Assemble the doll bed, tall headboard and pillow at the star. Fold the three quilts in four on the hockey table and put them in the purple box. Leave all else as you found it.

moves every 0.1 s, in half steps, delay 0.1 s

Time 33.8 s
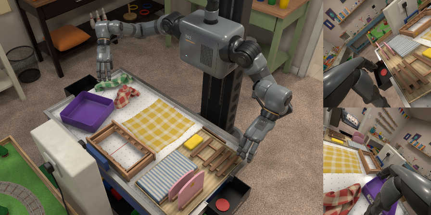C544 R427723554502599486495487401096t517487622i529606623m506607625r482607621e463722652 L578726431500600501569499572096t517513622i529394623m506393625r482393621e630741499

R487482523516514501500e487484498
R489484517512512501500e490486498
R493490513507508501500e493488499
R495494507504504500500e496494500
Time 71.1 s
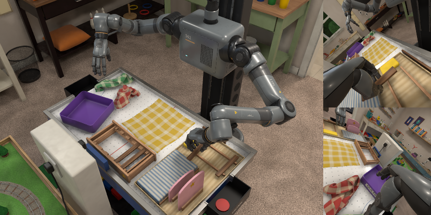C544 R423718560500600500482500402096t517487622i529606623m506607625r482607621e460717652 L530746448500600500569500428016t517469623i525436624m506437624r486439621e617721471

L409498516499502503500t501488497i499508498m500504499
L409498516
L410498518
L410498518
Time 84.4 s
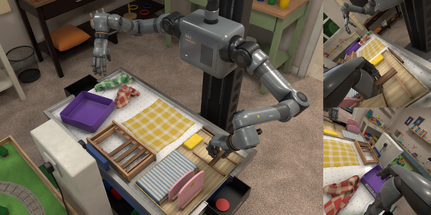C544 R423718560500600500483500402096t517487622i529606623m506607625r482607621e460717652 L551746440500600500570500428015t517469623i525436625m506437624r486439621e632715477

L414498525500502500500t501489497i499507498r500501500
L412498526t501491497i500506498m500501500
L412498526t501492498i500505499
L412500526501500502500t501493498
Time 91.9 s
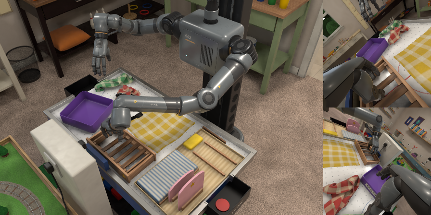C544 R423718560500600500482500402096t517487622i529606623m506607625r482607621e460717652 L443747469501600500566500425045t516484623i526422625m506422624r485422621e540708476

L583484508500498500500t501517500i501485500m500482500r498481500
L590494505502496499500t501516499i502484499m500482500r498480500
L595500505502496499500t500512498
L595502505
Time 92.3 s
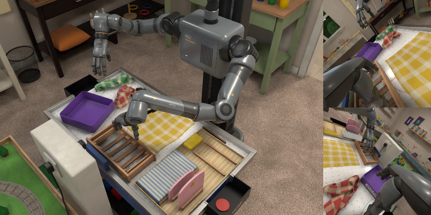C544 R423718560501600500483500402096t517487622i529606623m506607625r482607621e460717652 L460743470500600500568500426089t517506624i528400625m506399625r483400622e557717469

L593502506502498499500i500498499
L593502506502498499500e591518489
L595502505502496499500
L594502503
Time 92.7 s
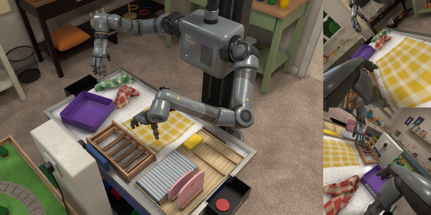C544 R423718560501600500483500402096t517487622i529606623m506607625r482607621e460717652 L480743472499600500569500428096t517513622i529397624m506393624r482394622e577724466

L592502504501498497500
L592502504501498497500
L593502506502496499500
L595502505
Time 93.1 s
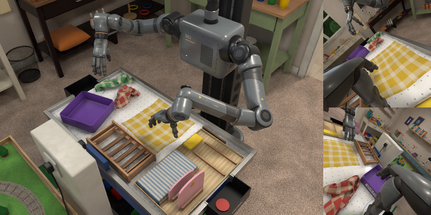C544 R423718560501600500483500402096t517487622i529606623m506607625r482607621e460717652 L503744473500600500571500430096t517513622i529397625m506393624r482394622e603726468

L594502503502498499500
L592502504501496497500
L592502504
L594502503500498500500e585498550
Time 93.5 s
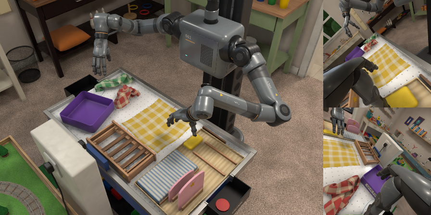C544 R423718560501600500483500402096t517487622i529606623m506607625r482607621e460717652 L523744475500600500573500432096t517513622i529397625m506393624r482394622e622724476

L594502503500496500500
L592508504
L586516505502498499500
L566532506502498499500
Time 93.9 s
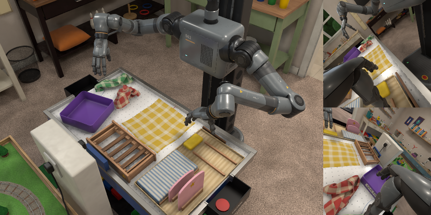C544 R423718560501600500483500402096t517487622i529606623m506607625r482607621e460717652 L540745476499600499574500433096t517513622i529397625m506393624r482394622e635725486

L544542506
L525540505
L518532504
L508518503
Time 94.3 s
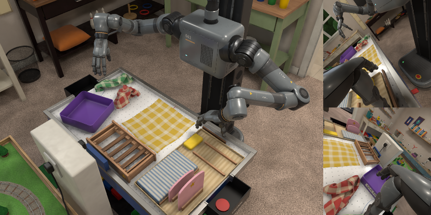C544 R423718560500600500483500402096t517487622i529606623m506607625r482607621e460717652 L551752478499600500575500434096t517513622i529397625m506393624r482394622e643726498

hold
hold
hold
hold
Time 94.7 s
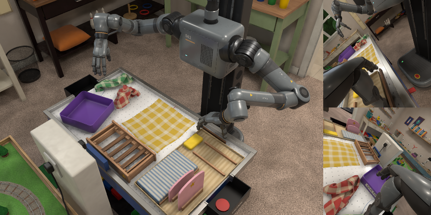C544 R423718560500600500482500402096t517487622i529606623m506607625r482607621e460717652 L552754478500600500575500434096t517513622i529397625m506393624r482394622e644726499

Lt500505498i501494498m500488497r499487495
Lt499514494m500487496
Li501494498m500487496r499487494
Li501495498m500487495r499488493
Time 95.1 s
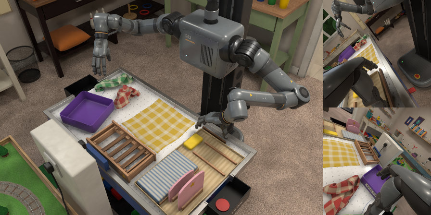C544 R423718560500600500482500402096t517487622i529606623m506607625r482607621e460717652 L552754478500600500575500434096t516520619i529393623m506382621r481382617e644726499

Li501495497m500487494r499488493
Lt499504498i501495498m500487494r499488492
Li501495497m500488493r499489491
Lm500491494r499489491
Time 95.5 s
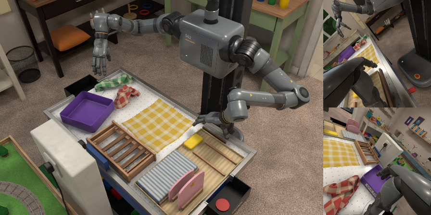C544 R423718560500600500482500402096t517487622i529606623m506607625r482607621e460717652 L552754478500600500575500434096t516523618i530389621m506367615r479368609e644726499

Li501495497m500492495r499490490
Li501494497
Lm500496498r500496495
Li501495497m500496498
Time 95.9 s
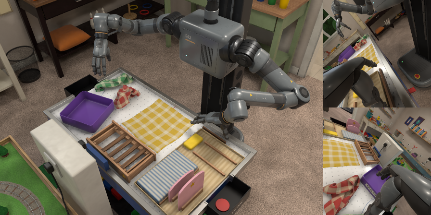C544 R423718560500600500483500402096t517487622i529606623m506607625r482607621e460717652 L552754478500600500575500434096t516524617i530384619m506357609r478358600e644726499

Li501495497m500496498
Lt500505497i501495497m500496497r500496495
Lm500496496
Li501495497m500496496
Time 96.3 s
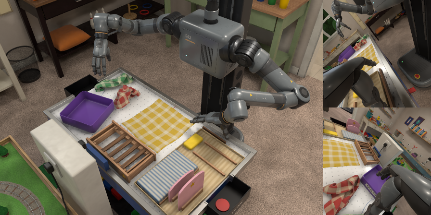C544 R423718560500600500483500402096t517487622i529606623m506607625r482607621e460717652 L552754478500600500575500434096t515528615i531381617m506351605r478354595e644726499

Li501495496
Li501495497m500498499
Li501495497m500498499
Li501495497m500499499
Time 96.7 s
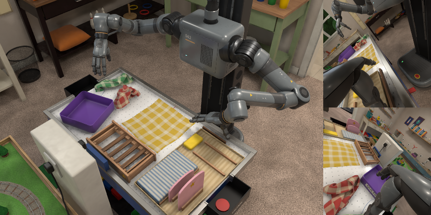C544 R423718560500600500483500402096t517487622i529606623m506607625r482607621e460717652 L552754478500600500575500434096t515529614i531377615m506348602r478353594e644726499

Li501495496
Li501495496
hold
hold
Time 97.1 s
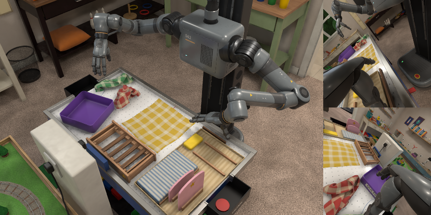C544 R423718560500600500482500402096t517487622i529606623m506607625r482607621e460717652 L552754478500600500575500434096t515529614i531373612m506347602r478353594e644726499

L502506499i501495496
L504512498
L505518497i501495496
L505520497i501496496
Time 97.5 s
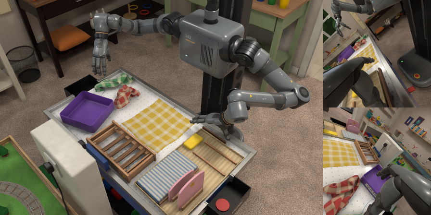C544 R423718560500600500482500402096t517487622i529606623m506607625r482607621e460717652 L552756478500600500575500434096t515529614i532368608m506347601r478353594e644726500

L503518496i501496496
L503514496i501496496
L502508499
Li501496496
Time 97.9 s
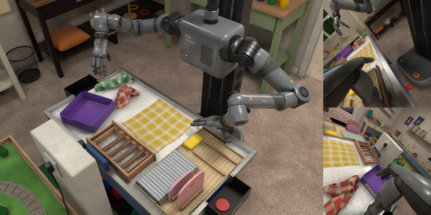C544 R423718560500600500482500402096t517487622i529606623m506607625r482607621e460717652 L553760477500600500575500434096t515529614i532365606m506347601r478353594e645727501

Li501496496
Li501496496
Li500498498r500499499
L500502500i500498498
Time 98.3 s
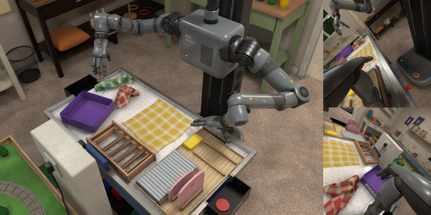C544 R423718560500600500482500402096t517487622i529606623m506607625r482607621e460717652 L553760477500600500575500434096t515529614i533361601m506347601r478353594e645727501

L500504500
L500506500r500499499
L500508500i500498498
L500510500
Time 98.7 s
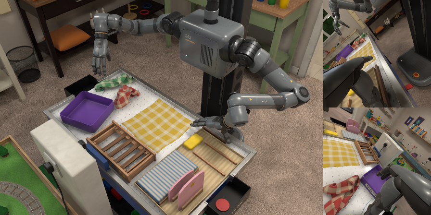C544 R423718560500600500482500402096t517487622i529606623m506607625r482607621e460717652 L553761477500600500575500434096t515529614i533360600m506347601r478352593e645727501

L500510500
L500510500i500499498r500501501
L500510500
L500508500r500501501
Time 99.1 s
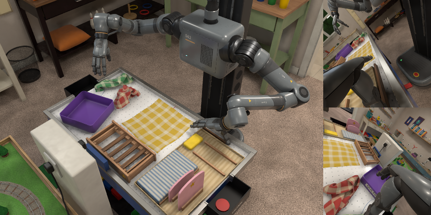C544 R423718560500600500482500402096t517487622i529606623m506607625r482607621e460717652 L553763477500600500575500434096t515529614i533359599m506347601r478353593e645727502

L500506500i500498498r500502503
Li500498498r500503503
Lr500502502
Li500499498r500500499
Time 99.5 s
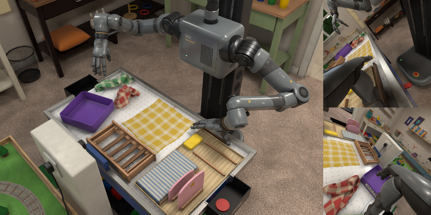C544 R423718560500600500482500402096t517487622i529606623m506607625r482607621e460717652 L553764477500600500575500434096t515529614i533358598m506347601r478355597e645727502

Li500499498r500500501
Lt500497502i500501501r500500501
Lt501490505i500503504
Lt501490505i500504504r500499498
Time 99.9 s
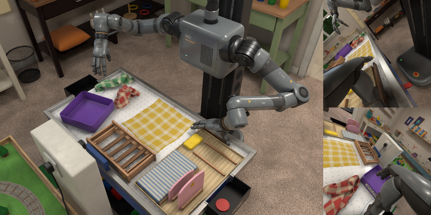C544 R423718560500600500482500402096t517487622i529606623m506607625r482607621e460717652 L553764477500600500575500434096t516527616i533361601m506347601r478355597e645727502

Lt501491504
hold
Lt500498501i500502502r500498498
Lt500501500r500498498
